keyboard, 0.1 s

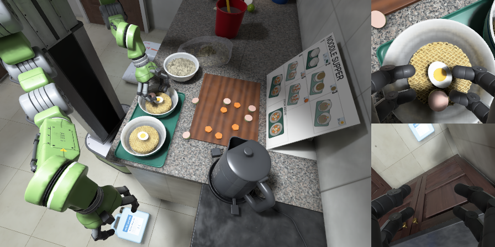R -179 573 47, 13 99 -12, 68 0 73, 59, tips 18 -38 147, 18 37 147, -18 37 147, -18 -37 147. L -109 622 514, 32 90 -28, -65 0 -76, 44, tips 18 30 131, 18 -30 130, -18 -30 131, -18 30 131. Base. Camera 1488, 1 86 52, 100 -1 0

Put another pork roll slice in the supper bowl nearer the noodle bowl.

L> d22 r2 s3 e1 x1
